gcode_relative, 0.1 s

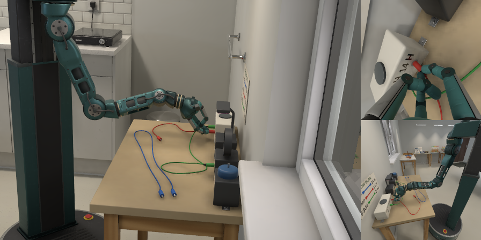R 413 479 808, 47 47 -75, -53 -53 -67, 17, tips 0 29 106, 9 5 149, -9 5 149. Base. Camera 1716 -824 1487, -71 62 -33, 65 76 5

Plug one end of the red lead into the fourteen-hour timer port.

G91 G1 X-2.3 Y-2.5 Z-0.8 A0.0 B0.0 C0.0 S1.5
